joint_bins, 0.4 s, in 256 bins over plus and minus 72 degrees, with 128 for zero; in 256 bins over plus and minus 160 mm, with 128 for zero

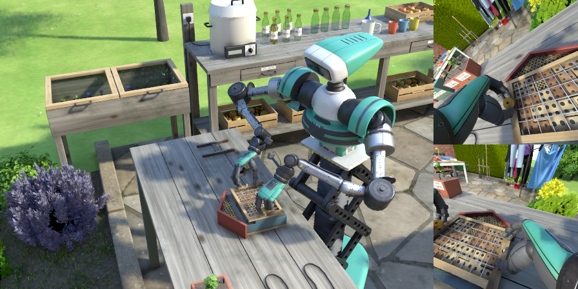R joints 62 63 -85 137 14 -64 116, 425 -90 97, 22 46 -86, 95 -30 8, 52, tips 16 13 124, 24 80 125, 6 80 125, -10 40 66, -21 39 60. L joints 52 43 -58 119 31 -85 59, 482 103 107, 0 0 -100, -100 5 0, 20, tips 16 -28 124, 24 -64 125, 6 -63 125, -10 -43 56, -22 -42 51. Torso joints 279. Base. Camera 1414 1174 1263, -48 -71 -52, -82 57 -4

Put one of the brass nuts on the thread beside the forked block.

128 128 128 128 128 128 128 147 128 128 128 128 128 128 128 128 128 128 128 128 128 128 128 128 128 128 128 128 129 127 15 128 128 128 128 128 128 128 128 128 128 128 128 128 128 128 128 128 128 128
